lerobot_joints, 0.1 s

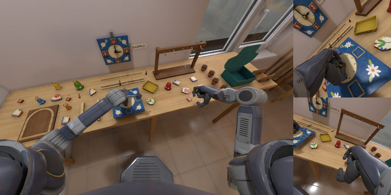R joints 81 30 -59 112 58 -87 -3, 434 -267 991, -1 34 -94, 98 17 6, 19, tips 17 23 107, 17 71 107, 6 43 74, -9 40 66, -21 39 59. L joints 47 41 -90 102 12 -79 57, 491 132 887, -1 0 -100, -99 -10 1, 6, tips 18 -32 105, 18 -63 107, 7 -44 70, -10 -40 63, -21 -40 56. Torso joints 637. Base. Head 0 55. Camera 104 0 1487, 57 0 -82, 0 -100 0
{"right_j1.pos": 81.0, "right_j2.pos": 30.3, "right_j3.pos": -59.2, "right_j4.pos": 111.5, "right_j5.pos": 58.0, "right_j6.pos": -87.2, "right_j7.pos": -3.0, "right_grip.pos": 20, "right_thumb_x.pos": 16.6, "right_thumb_y.pos": 23.1, "right_thumb_z.pos": 106.6, "right_index_x.pos": 17.1, "right_index_y.pos": 70.6, "right_index_z.pos": 107.5, "right_middle_x.pos": 6.5, "right_middle_y.pos": 43.4, "right_middle_z.pos": 74.1, "right_ring_x.pos": -9.5, "right_ring_y.pos": 40.0, "right_ring_z.pos": 65.8, "right_little_x.pos": -21.1, "right_little_y.pos": 39.3, "right_little_z.pos": 59.3, "left_j1.pos": 47.5, "left_j2.pos": 41.4, "left_j3.pos": -89.6, "left_j4.pos": 102.1, "left_j5.pos": 11.6, "left_j6.pos": -78.6, "left_j7.pos": 56.6, "left_grip.pos": 6, "left_thumb_x.pos": 18.2, "left_thumb_y.pos": -32.2, "left_thumb_z.pos": 105.3, "left_index_x.pos": 18.3, "left_index_y.pos": -62.5, "left_index_z.pos": 106.9, "left_middle_x.pos": 6.6, "left_middle_y.pos": -43.7, "left_middle_z.pos": 70.1, "left_ring_x.pos": -9.6, "left_ring_y.pos": -40.2, "left_ring_z.pos": 62.7, "left_little_x.pos": -20.9, "left_little_y.pos": -39.8, "left_little_z.pos": 56.2, "t1.pos": 636.7, "forward.pos": 0.0, "left.pos": 0.0, "turn_left.pos": 0.0, "pan.pos": -0.1, "tilt.pos": 54.9}

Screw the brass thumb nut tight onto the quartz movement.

{"right_j1.pos": 80.9, "right_j2.pos": 30.3, "right_j3.pos": -59.2, "right_j4.pos": 111.4, "right_j5.pos": 57.9, "right_j6.pos": -87.1, "right_j7.pos": -3.0, "right_grip.pos": 20, "right_thumb_x.pos": 16.6, "right_thumb_y.pos": 22.9, "right_thumb_z.pos": 106.7, "right_index_x.pos": 17.0, "right_index_y.pos": 70.7, "right_index_z.pos": 107.5, "right_middle_x.pos": 6.5, "right_middle_y.pos": 43.4, "right_middle_z.pos": 74.2, "right_ring_x.pos": -9.5, "right_ring_y.pos": 40.1, "right_ring_z.pos": 65.8, "right_little_x.pos": -21.0, "right_little_y.pos": 39.3, "right_little_z.pos": 59.5, "left_j1.pos": 55.7, "left_j2.pos": 50.1, "left_j3.pos": -95.4, "left_j4.pos": 101.0, "left_j5.pos": 32.9, "left_j6.pos": -60.1, "left_j7.pos": 29.0, "left_grip.pos": 0, "left_thumb_x.pos": 18.7, "left_thumb_y.pos": -39.7, "left_thumb_z.pos": 102.4, "left_index_x.pos": 19.0, "left_index_y.pos": -54.7, "left_index_z.pos": 104.0, "left_middle_x.pos": 6.6, "left_middle_y.pos": -43.7, "left_middle_z.pos": 67.1, "left_ring_x.pos": -9.7, "left_ring_y.pos": -40.5, "left_ring_z.pos": 61.0, "left_little_x.pos": -20.9, "left_little_y.pos": -39.8, "left_little_z.pos": 54.2, "t1.pos": 637.1, "forward.pos": 0.1, "left.pos": 0.1, "turn_left.pos": 0.0, "pan.pos": -0.2, "tilt.pos": 54.9}
